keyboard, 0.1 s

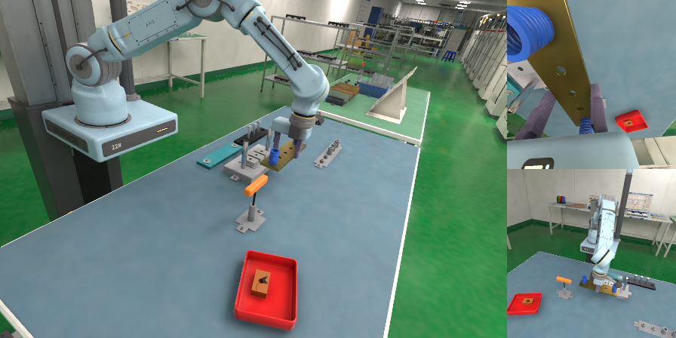R 165 356 697, 1 100 -2, 86 -1 -51, 56. Base. Camera 486, 7 52 85, 99 -13 0

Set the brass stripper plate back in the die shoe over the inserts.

> a9 r7 w13 x10
